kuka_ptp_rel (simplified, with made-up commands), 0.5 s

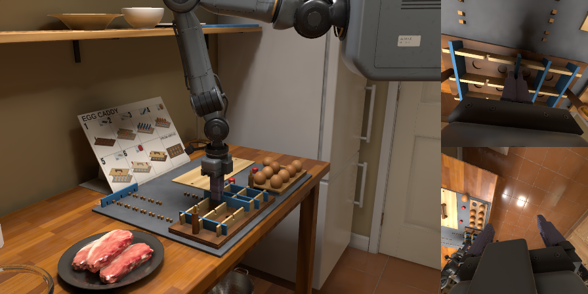R joints 153 4 -134 116 -29 43 -159, 390 -29 443, 0 0 -100, 0 -100 0, 94. L joints 11 105 -104 123 3 -19 -34, 13 496 70, 0 0 -100, 87 -49 0, 5. Torso joints 774. Base. Camera -1050 417 559, 95 6 -30, 6 -100 -1

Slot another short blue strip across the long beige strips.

L: PTP_REL {A1 -0.19, A2 -3.06, A3 -0.32, A4 -2.60, A5 0.71, A6 -0.37, A7 0.42}
L: GRIP(0.0)
